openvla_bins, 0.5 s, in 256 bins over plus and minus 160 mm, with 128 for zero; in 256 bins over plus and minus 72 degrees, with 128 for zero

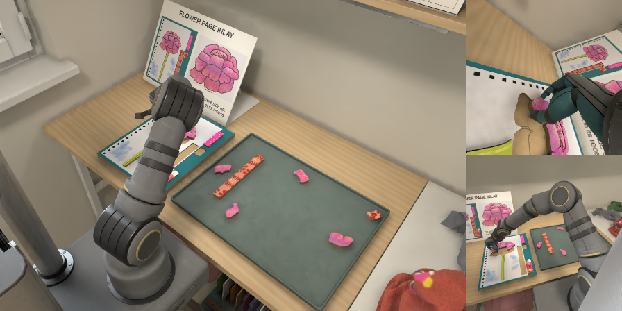R -229 -110 1256, -3 66 75, -22 -74 64, 19, tips 13 17 105, 13 60 106, 6 37 59. Base. Camera 845, 1 -71 -71

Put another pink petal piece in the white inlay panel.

128 128 128 129 128 127 78 128 123 128 128 133 128 128 128 129 128 128 128
